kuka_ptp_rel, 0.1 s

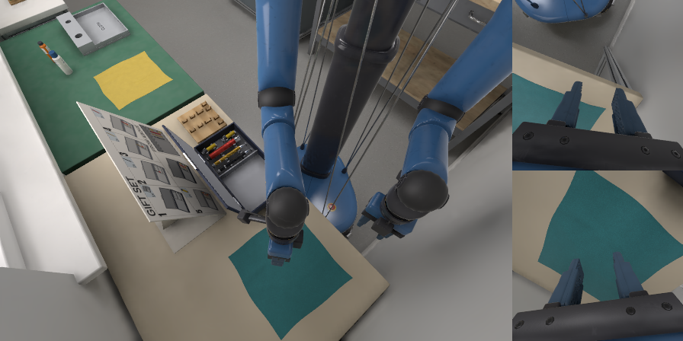R joints -22 10 98 -2 -96 -80, 504 -49 105, 20 5 -98, -96 -19 -20, 44. L joints -13 -10 123 -1 -109 -5, 363 156 115, 5 0 -100, 29 96 2, 44. Torso joints 753. Base. Camera 607 -51 754, -41 -19 -89, -36 93 -3

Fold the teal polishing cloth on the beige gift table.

R: PTP_REL {A1 0.58, A2 2.13, A3 -2.94, A4 0.23, A5 -0.59, A6 -6.38}
L: PTP_REL {A1 -2.39, A2 2.81, A3 -3.05, A4 -0.15, A5 0.09, A6 -0.42}
